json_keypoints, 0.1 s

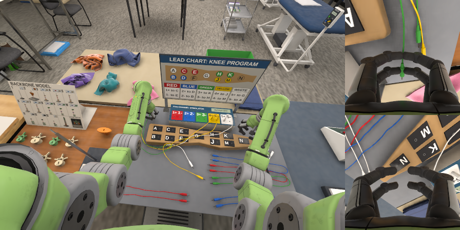R 493 -360 870, 0 0 -100, 59 81 0, 20, tips 19 -18 130, 18 18 130, -18 18 130, -18 -17 130. L 597 215 795, 0 0 -100, 22 98 0, 0, tips 18 6 130, 18 -6 130, -18 -10 129, -18 10 129. Base. Camera 106 8 1542, 57 6 -82, 11 -99 0
{"right": {"points": [493.2, -359.3, 990.2, 481.3, -375.6, 870.3, 504.7, -343.7, 870.1], "thumb": [18.7, -17.7, 130.3], "index": [18.4, 17.9, 130.4], "middle": [-18.4, 17.8, 130.3], "ring": [-18.4, -17.2, 130.2]}, "left": {"points": [596.7, 215.1, 914.7, 599.2, 225.1, 794.8, 594.9, 205.6, 794.7], "thumb": [18.2, 5.8, 130.4], "index": [18.4, -5.9, 130.1], "middle": [-18.4, -10.0, 129.0], "ring": [-18.4, 9.8, 129.0]}, "base": [0.0, 0.0, 0.000]}

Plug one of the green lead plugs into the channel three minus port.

{"right": {"points": [493.1, -359.5, 990.1, 481.2, -375.9, 870.1, 504.7, -343.8, 870.0], "thumb": [18.7, -18.2, 130.5], "index": [18.4, 18.4, 130.7], "ring": [-18.4, -17.2, 130.3]}, "left": {"points": [591.8, 197.4, 951.6, 599.0, 200.1, 831.4, 595.8, 179.9, 832.5], "thumb": [18.2, -12.8, 115.4], "index": [18.4, 20.7, 107.3], "middle": [-18.4, 15.6, 109.4], "ring": [-18.4, -15.7, 109.4]}}
